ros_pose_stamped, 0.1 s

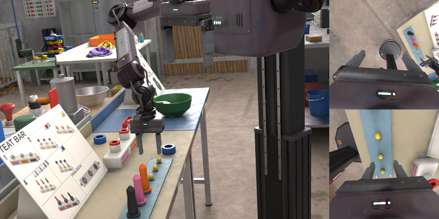R 263 -284 86, -1 0 -100, 64 -77 0, 54. L 467 181 482, 0 0 -100, 0 -100 0, 110. Base. Camera 1076 862 639, -59 -76 -28, -77 63 -9
right_pose: {position: {x: 0.2631, y: -0.2839, z: 0.0856}, orientation: {x: -0.941, y: -0.340, z: 0.002, w: 0.002}}
right_gripper: {position: 0.0542}
left_pose: {position: {x: 0.4671, y: 0.1815, z: 0.4818}, orientation: {x: -1.000, y: 0.000, z: 0.001, w: 0.001}}
left_gripper: {position: 0.1100}
base: {forward: 0.0000, left: 0.0000, turn_left: 0.000}

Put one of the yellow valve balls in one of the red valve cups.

right_pose: {position: {x: 0.2611, y: -0.2720, z: 0.0782}, orientation: {x: -0.941, y: -0.339, z: 0.003, w: 0.002}}
left_pose: {position: {x: 0.4671, y: 0.1818, z: 0.4818}, orientation: {x: -1.000, y: 0.000, z: 0.002, w: 0.000}}
